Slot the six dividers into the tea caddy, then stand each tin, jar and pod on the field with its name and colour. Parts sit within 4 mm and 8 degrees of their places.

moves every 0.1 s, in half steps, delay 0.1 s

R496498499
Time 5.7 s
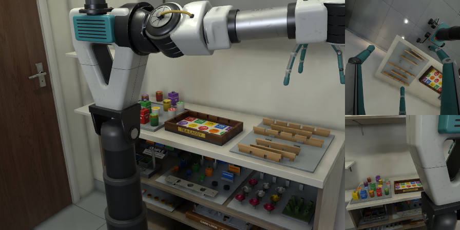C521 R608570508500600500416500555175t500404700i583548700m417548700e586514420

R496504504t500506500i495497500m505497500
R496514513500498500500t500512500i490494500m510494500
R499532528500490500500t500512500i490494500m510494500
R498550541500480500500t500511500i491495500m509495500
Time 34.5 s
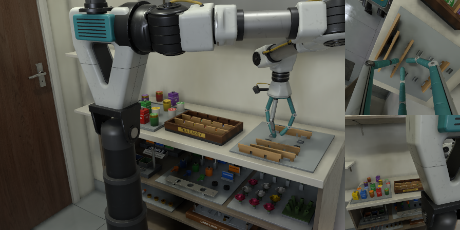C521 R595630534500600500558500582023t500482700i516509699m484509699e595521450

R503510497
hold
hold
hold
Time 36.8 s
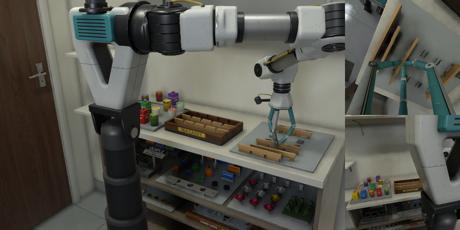C521 R595638534500600500558500582003t500491698i504506697m496506697e595523452

R485440511499498499500
R462444530499494499500m520485488e501478517
R443456546500486500500t500522491i478484488m521484488e502478540
R435472555500474500500
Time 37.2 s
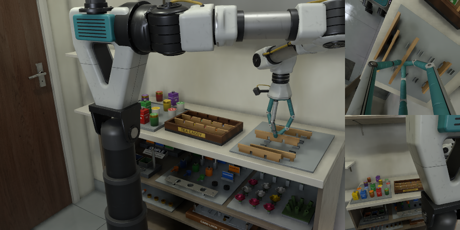C521 R592629537500600500556500583003t500491698i504506697m496506697e595520454

R439482550500464500500t500523490i477483487m522483487
R448490540500458500500
R457492534500456500500
R461494529500454500500
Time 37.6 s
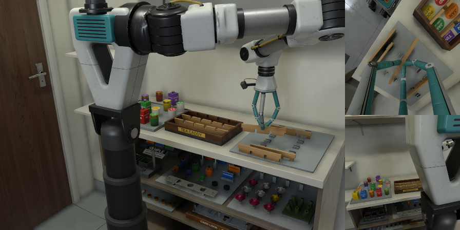C521 R582627546500600500537500593003t500491698i504506697m496506697e595519463

R462494530500454500500
R462494530500454500500e496490537
R462494530500456500500
R462494530500456500500
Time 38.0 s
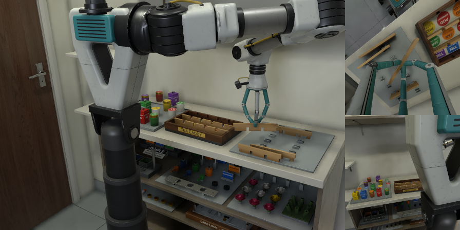C521 R576626551501600500509500600003t500491698i504506697m496506697e595517471

R462494530500454500500
R462494530500454500500
R463494529500454500500
R463494529500456500500
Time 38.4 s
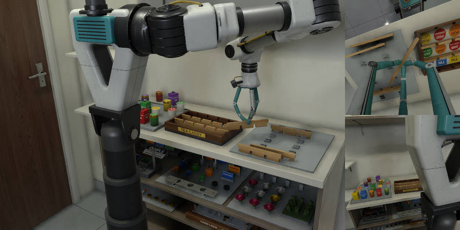C521 R569625557501600499481501598003t500491698i504506697m496506697e594517478

R463494529500456500500
R461494529500454500500e492496536
R461494529500454500500e491494537
R462494530500454500500e489496539
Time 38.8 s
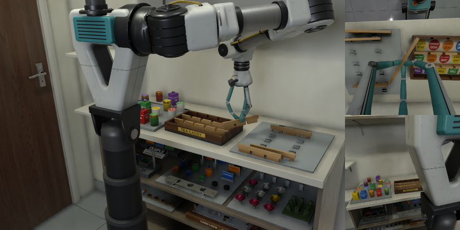C521 R563625562501600499454501589003t500491698i504506697m496506697e592516485

R461496532500456500500e488498540
R455496535501456501500e485498543
R450496541501456501500
R442498547500464500500
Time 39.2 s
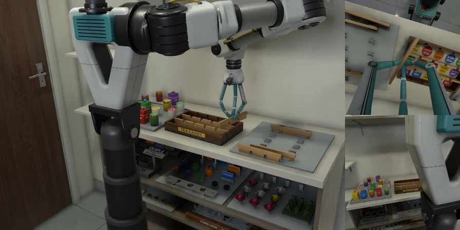C521 R556624569500600500431501573003t500491698i504506697m496506697e590515493

R439504550500476500500
R447512541500486500500
R462518530
R480520514
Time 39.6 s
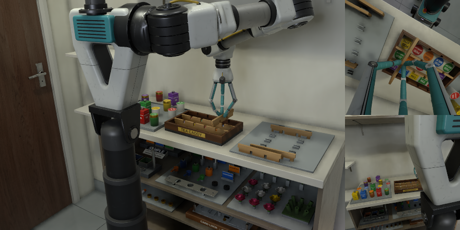C521 R547626577500600499421501562003t500491698i504506697m496506697e585517503

R490518505
R496512499
R496508499
hold
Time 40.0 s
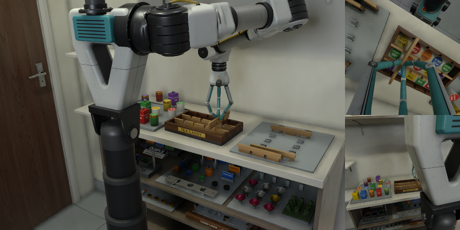C521 R545629578500600500421500561003t500491698i504506697m496506697e585519505

hold
R499498499
R499498499
hold
hold
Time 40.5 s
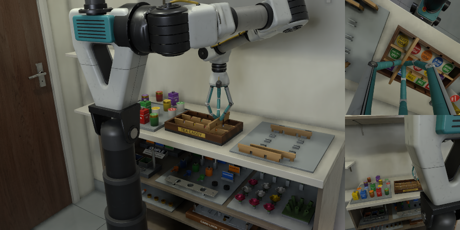C521 R545630578500600500421500561003t500491698i504506697m496506697e585519505

R497498500
R499502501496500499500
R501504501491500498500
R500508503
R499510501
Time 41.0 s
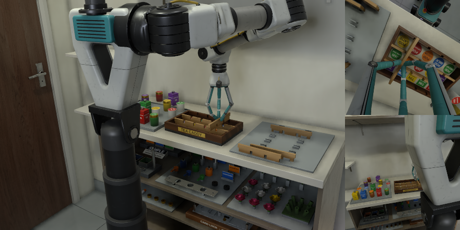C521 R546631578501600496421503561003t500491698i504506697m496506697e584519507

R497512500
R499510499e500502503
R497510500
R497512500
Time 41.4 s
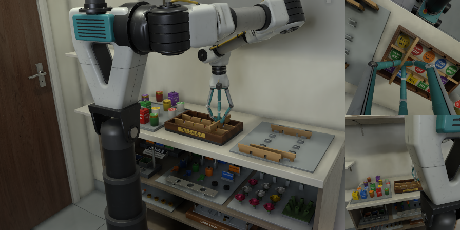C521 R546633578501600496421503561003t500491698i504506697m496506697e583520508

R497516497
R497514497
R497514497t500524490i476482486m524483486
R496514499
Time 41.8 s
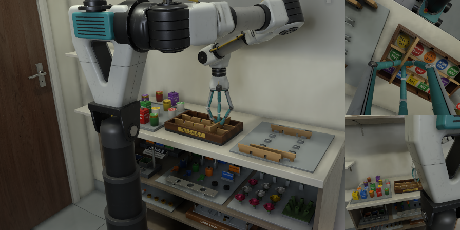C521 R546635578501600496421503561003t500491698i504506697m496506697e583521508

R497516500
R497516500
R499514499m523483487
R497514497
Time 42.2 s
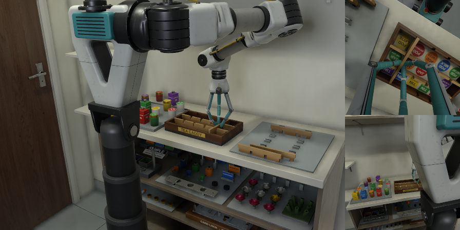C521 R546638578501600496421503561003t500491698i504506697m496506697e583523509

R497512497i477483487
Rt500523490
hold
hold
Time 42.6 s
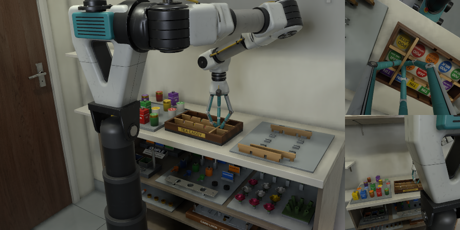C521 R546639578501600496421503561003t500491698i504506697m496506697e583524509

Rt500524490i476482486
R499498499t500518492i482486490m518486490
Rt500506498i494495497m506495497
Rt500499500i501500500m499500500
Rt500499500i501501500m499501500
Rt500499500i501501500m499501500
Rt500498500i502500500m498500500
Rt500497500i502500500m498500500
Ri502500500m498500500
Rt500499500m498500500
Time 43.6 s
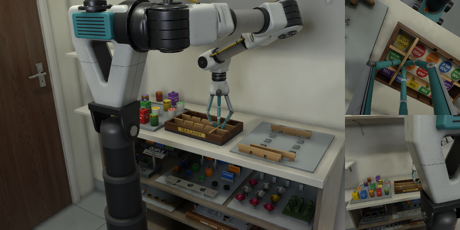C521 R546639578501600496421503561011t500487698i507508698m493508697e583524509

Rm499500500
R497494500t500501500
R496486502
R495474503
R501460501
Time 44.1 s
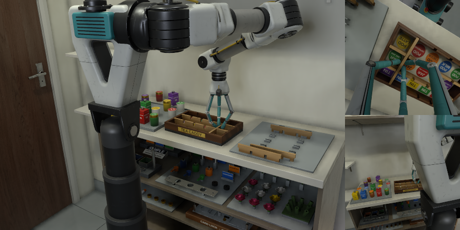C521 R546638578501600496421503561012t500487698i508508698m492509697e583523509

R515448498t500497501i504501501m496501501
R548452492500506500500t500496501i506501502m494501502
R576464487500516500500t500496501i506501502m494500502
R586480485500528500500i504500501m496500501e522486455
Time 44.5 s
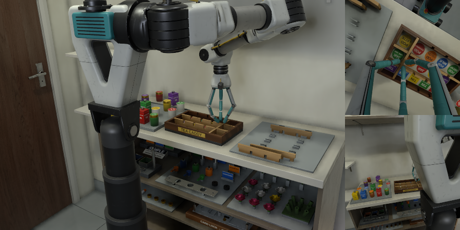C521 R551630578501600496422503563019t500484699i513509699m487509699e586519503

R579490487499538499500
R566494489500542497500t500499500
R556496491500546497500m499500500
R551496491501546499500
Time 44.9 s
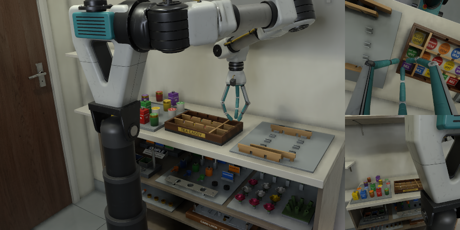C521 R565629576500600496439504579023t500482700i515509700m485509699e588518498

R549496490501546499500
R549496490501546499500
R549496490500546497500
R549496493500546497500e505498486
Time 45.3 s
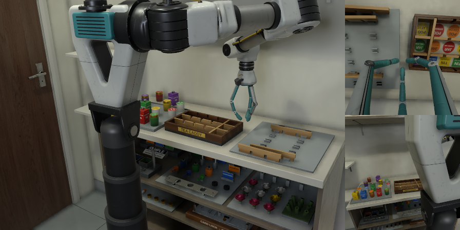C521 R575629574500600496464503593023t500482700i515509700m484509699e590519493

R548496492501546499500
R549496493501546499500
R549498490501546499500
R549496490501546499500
